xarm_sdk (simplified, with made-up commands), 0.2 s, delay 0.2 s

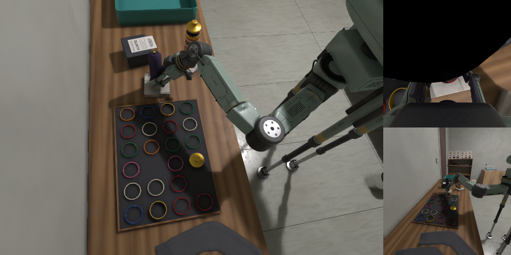R 839 -201 61, 63 -19 -75, -34 -94 -5, 58. Base. Camera 881 383 841, -17 -39 -91, -98 20 9
arm.set_servo_cartesian([838.6, -200.8, 60.9, -176.0, -40.8, -22.7])
arm.set_gripper_position(413)
base.move(0.0, 0.0, 0.0)

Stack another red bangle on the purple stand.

arm.set_servo_cartesian([838.3, -201.0, 59.7, -176.1, -40.7, -22.7])
arm.set_gripper_position(520)
